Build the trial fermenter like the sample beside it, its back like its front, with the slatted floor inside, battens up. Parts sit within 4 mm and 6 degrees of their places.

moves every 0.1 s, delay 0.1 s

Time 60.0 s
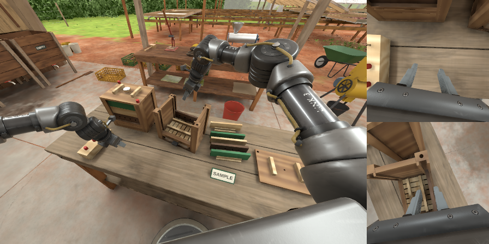C546 R510601405468593517547500588030e567533341 L419641352506594534589511455052e371553292 E489545

R534469477
R544485470
R548497467
R548508466
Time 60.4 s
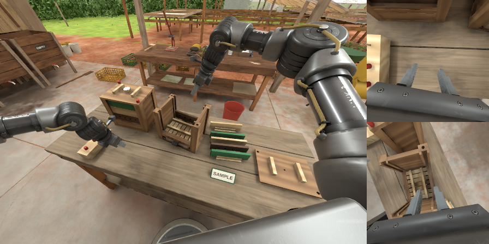C546 R523590395468593518547500588030e583524337 L419641352506594534589511455052e371553292 E489545

R545512466499499500500
R545517466499497500500e554509481
R544521466499494499500e550510479
R543525467499493499500
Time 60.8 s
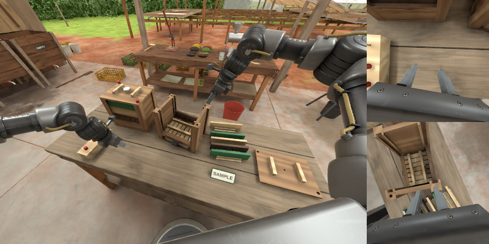C546 R542595381467593517545500589030e608527330 L419641352506594534589511455052e371553292 E489545

R541528467499492499500
R540531469499491499500
R537533469499490499500
R535538470499490498500
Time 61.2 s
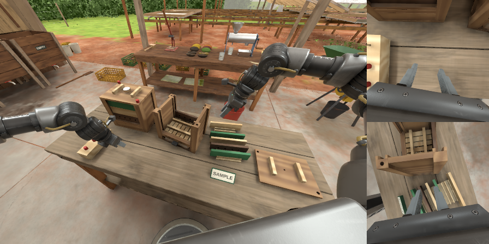C546 R558607368467594512534500594030e625533321 L419641352506594534589511455052e371553292 E489545

R532540472500490498500
R529544474499491498500
R524547476499492499500e519521485
R516547481500493499500e509520492
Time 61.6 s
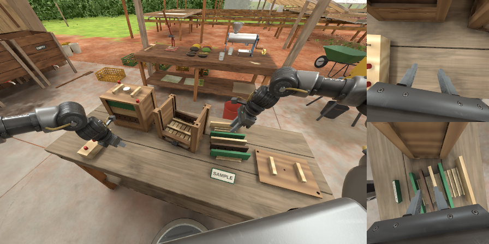C546 R570623357468594507521500598030e636543313 L419641352506594534589511455052e371553292 E489545

R509545486500495499500e505518497 Le501496502
R502533493500497500500
R499521498
R498510500
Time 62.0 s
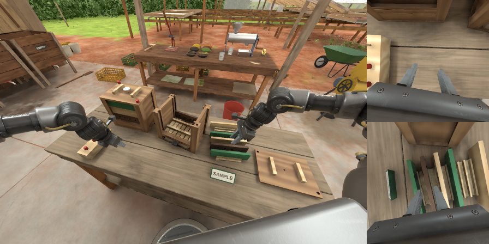C546 R573639352468595505515500599030e639550311 L419641352506594534589511455052e371552292 E489545

hold
hold
hold
hold
R498505500
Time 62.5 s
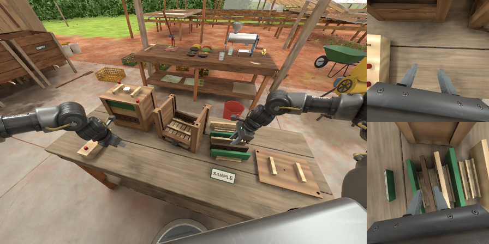C546 R573641352468595505515500599030e638551312 L419641352506594534589511455052e372552292 E489545

R495511500
R492521501500499499500
R490527501
R490530502
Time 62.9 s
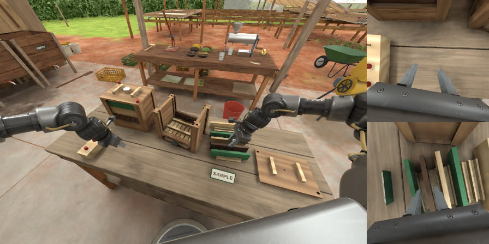C546 R571647353469595505514500599030e637553314 L419641352506594534589511455052e371552292 E489545

R492527501
R494520501
R495513500
R497506500501500500500
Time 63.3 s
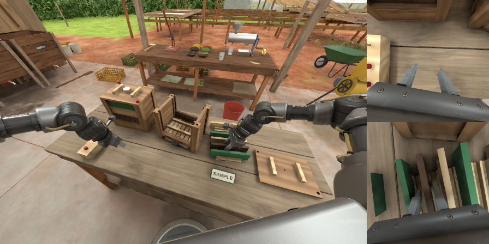C546 R567656353469595505514500599030e632559317 L419641352506594534589511455052e371552292 E489545

hold
R500500500
R501500500500500500470
hold
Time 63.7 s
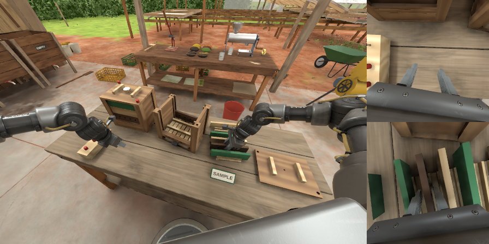C546 R567657353469595505514499599030e632560318 L419641352506594534589511455052e372552292 E489545

hold
hold
hold
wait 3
R500494500
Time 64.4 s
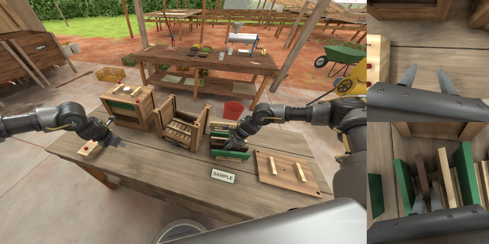C546 R567658353469595505514499599014e632560318 L419641352506594534589511455052e371552292 E489545

R500485500
R500471500
R499459499e506477495
R499449499e507470494
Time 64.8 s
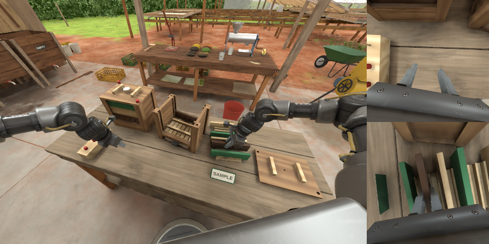C546 R567650353469595505514499599014e633557317 L419641352506594534589511455052e371552292 E489545

R499443499
R497441499
R495441498
R493441498
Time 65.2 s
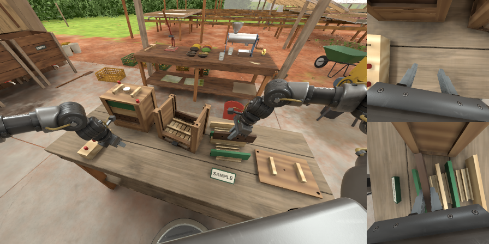C546 R566628353469595506514499599014e636546314 L419641352506594534589511455052e371552292 E489545

R491441499
R486443500e491469501
R481444501500501500500e485467504
R473447503499503499500e479467509
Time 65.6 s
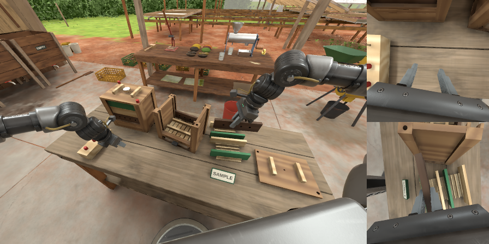C546 R562604353469595505514499599014e634535313 L419641352506594534589511455052e371552292 E489545

R466452505499504499500e472468513
R459461507499505499500
R453468509500507498500e458469518
R448478512500508498500e450469519
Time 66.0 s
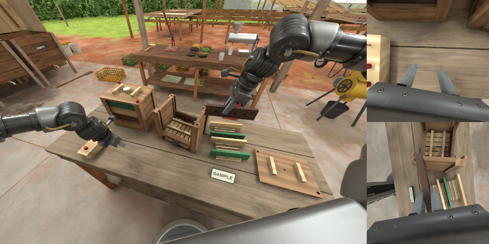C546 R548587355470595506521500598014e624522318 L419641352506594534589511455052e371552292 E489545

R445485513500508498500e446474519
R444493513499508498500e444484519
R444498514499509498500e443491519
R444503514500509499500e441496517
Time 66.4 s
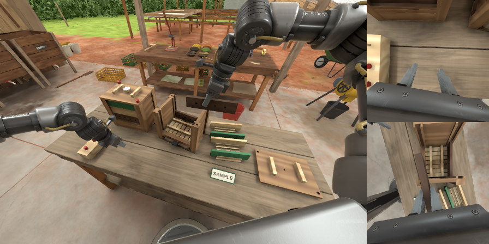C546 R527581360475596508532500595014e603512326 L419641352506594534589511455052e372552292 E489545

R444506515500509499500
R445511514500507499500
R447515514500507499500
R454522512500505499500
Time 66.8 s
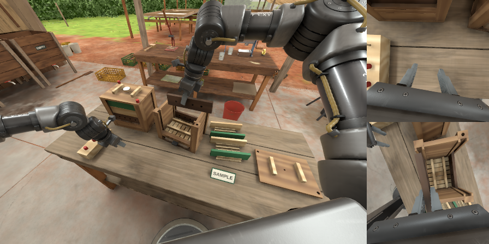C546 R504584366478597510542500591014e579511332 L419641352506594534589511455052e372552292 E489545

R463526509500504499500
R478524506
R491518503500501500500
R499509501
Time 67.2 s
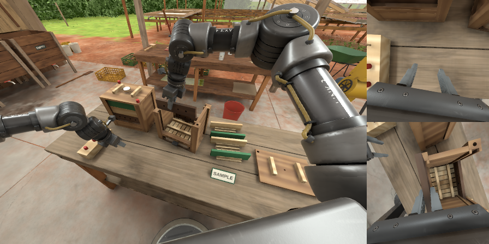C546 R491594370480597511547500588014e562517335 L419641352506594534589511455052e372552292 E489545

hold
hold
hold
R500504500
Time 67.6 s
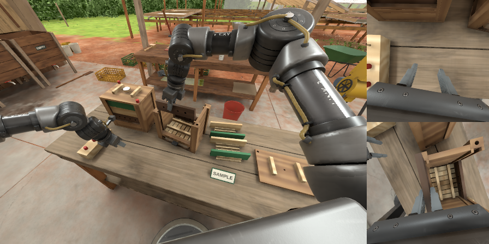C546 R491595370479597511547500588014e560519336 L419641352506594534589511455052e371552292 E489545

R501508500
R501511500
R500511500
R499510500
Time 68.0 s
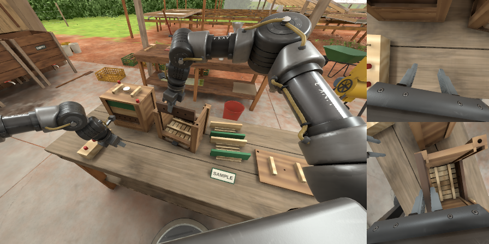C546 R491599370479597511547500588014e561521337 L419641352506594534589511455052e371552292 E489545

R498509500501501501500
R498507501
R500507500502500503500
R501508500502499504500
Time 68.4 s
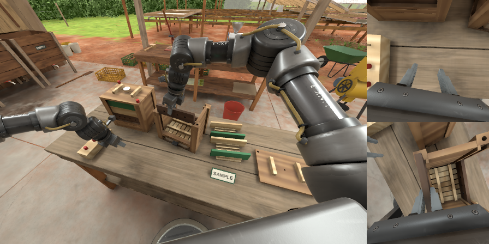C546 R490602370479597512548500588014e561523338 L419641352506594534589511455052e372552292 E489545

R501511500502500505500
R501515499502500504500
R501520499
R501529499
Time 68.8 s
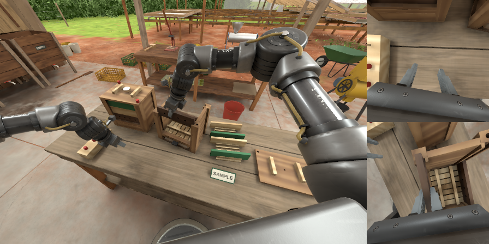C546 R491607370473595515547500588014e566527339 L419641352506594534589511455052e372552292 E489545

R501538500500500501500
R500545500e498527506
R500547500
R500547500
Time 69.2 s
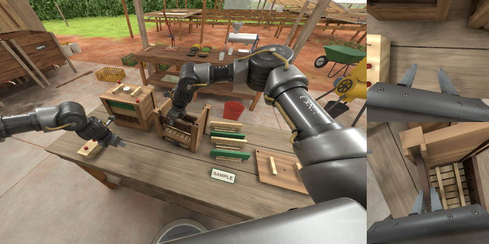C546 R491623370472595515547500588014e566537342 L419641352506594534589511455052e372552292 E489545

R501543499
R500534499
R501523500
R500514500
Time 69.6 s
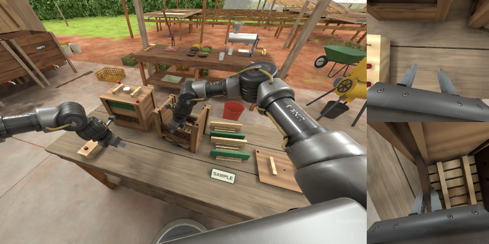C546 R491639370472595515547500588014e565548343 L419641352506594534589511455052e372552292 E489545

R500509500500500500516
R500505499
hold
hold
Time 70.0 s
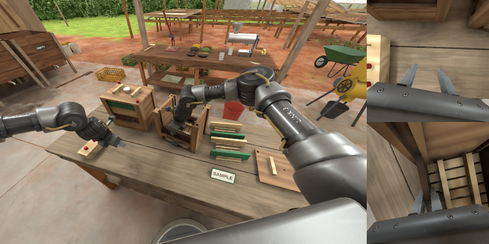C546 R491643370472595515547500588022e564551343 L419641352506594534589511455052e372552292 E489545

hold
hold
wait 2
R500493500
R500485500
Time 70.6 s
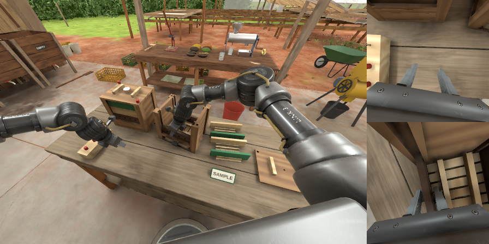C546 R491643370472595515547500588030e564551343 L419641352506594534589511455052e372552292 E489545

R500470500
R500458499
R500447500
R500442499
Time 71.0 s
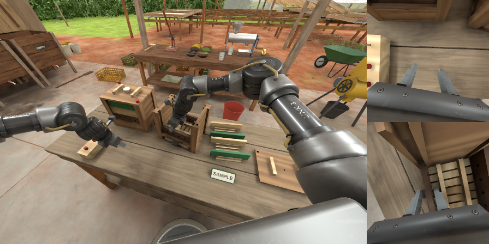C546 R491630370472595515547500588030e566545343 L419641352506594534589511455052e372552292 E489545

R500441500
R501442499e501459490
R505445501
R512449503
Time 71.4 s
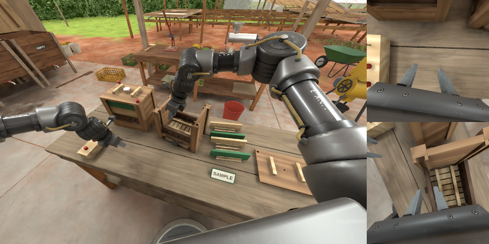C546 R491606370472595515547500588030e567529340 L419641352506594534589511455052e372552292 E489545

R528460506
R543471509500498500500
R554484512500497500500
R558493513500496500500
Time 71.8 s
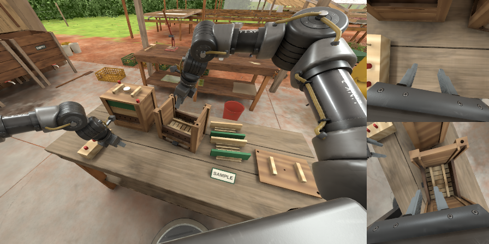C546 R504591373471595515546500589030e577518336 L419641352506594534589511455052e372552292 E489545

R557501513500495501500
R557505512500494501500
R556509512501493501500
R557512513501493501500
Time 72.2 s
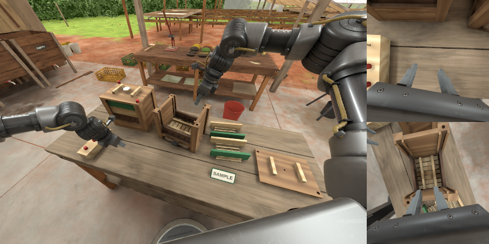C546 R526591377469594513539500592030e595520332 L419641352506594534589511455052e372552292 E489545

R556516514500493501500e534509489
R554518514500493501500
R552520514501492500500
R551524514501492501500
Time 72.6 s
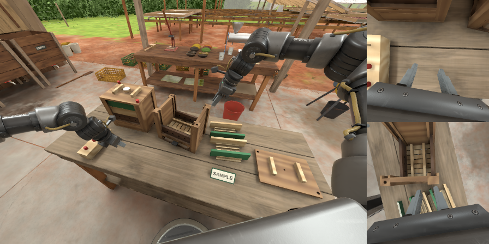C546 R549598383466594510529500596030e610524328 L419641352506594534589511455052e371552292 E489545

R549527515500493501500
R548531516500494501500
R543536516500495500500
R539540515501495500500
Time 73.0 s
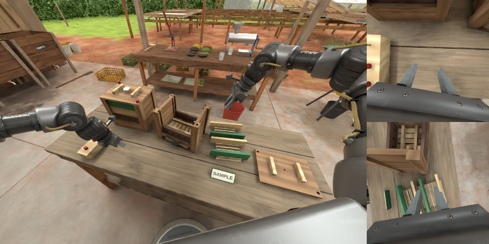C546 R568609389464593507520500598030e617530326 L419641352506594534589511455052e371552292 E489545

R532545515501496500500
R526549514
R515549511500499500500
R506547508
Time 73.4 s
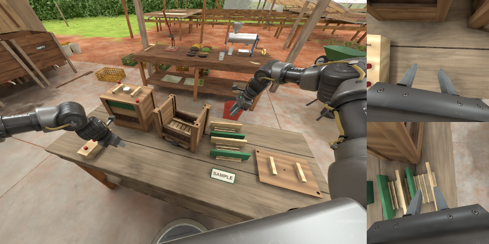C546 R581628394463593506515500599030e616541329 L419641352506594534589511455052e371552292 E489545

R498535505
R495522503
R496509501
hold
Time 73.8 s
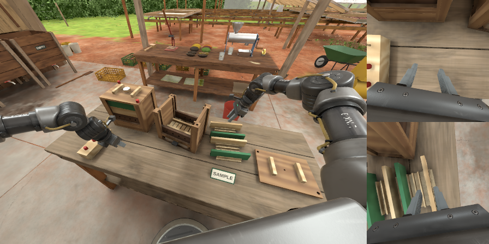C546 R580641396463593505515500599030e612550332 L419641352506594534589511455052e372552292 E489545

hold
R500500500
hold
R499503501
R497508501
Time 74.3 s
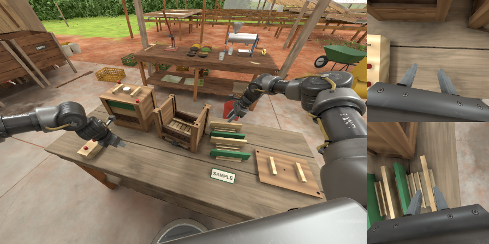C546 R580641396463593506515500599030e612551332 L419641352506594534589511455052e371552292 E489545

R495516502
R491523503501499500500
R489528503
R489528502
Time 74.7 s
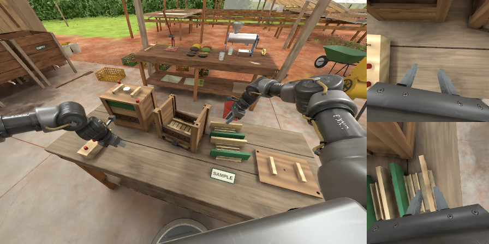C546 R578646397463593506515500599030e609555334 L419641352506594534589511455052e371552292 E489545

R491524501
R493517500
R495510500
hold
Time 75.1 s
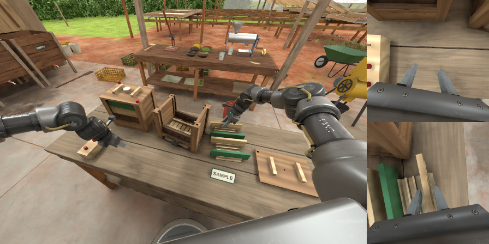C546 R574656397463593506514499599030e605562335 L419641352506594534589511455052e372552292 E489545

hold
hold
R501499500500500500470
hold
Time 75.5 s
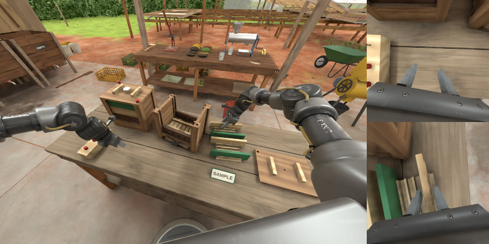C546 R574657398463593506514499599030e605562335 L419641352506594534589511455052e371552292 E489545

R500500500
hold
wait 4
R500494500
R500485500
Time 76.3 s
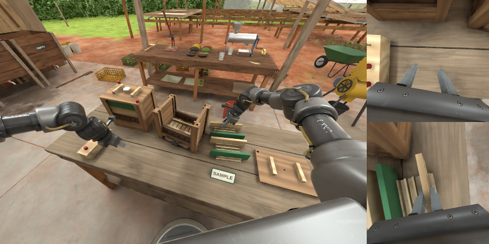C546 R574657398463593506514499599014e605562335 L419641352506594534589511455052e371552292 E489545

R500469500
R500456499
R496446501500501500500
R492443503
